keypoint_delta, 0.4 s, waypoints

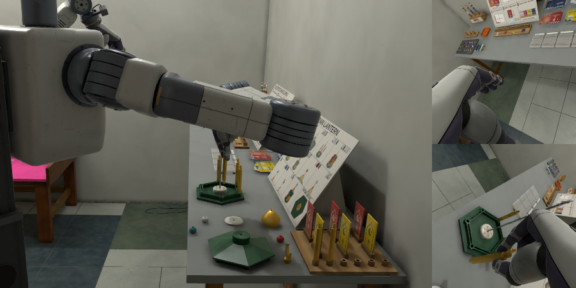R 42 355 1162, 19 98 7, -36 0 93, 1, tips 15 35 124, 16 57 125, 7 45 63, -10 42 56, -22 42 51. L -372 124 1497, 0 100 0, -63 0 -77, 96, tips 15 12 123, 21 -106 124, 4 -106 125, -13 -107 122, -28 -104 102. Base. Camera 528, 1 27 96, 100 -4 0

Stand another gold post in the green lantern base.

R440520579498501505501501496t501512496i502489497m500500500r500500500l500500500 L500500500500500500500500500 B500500500
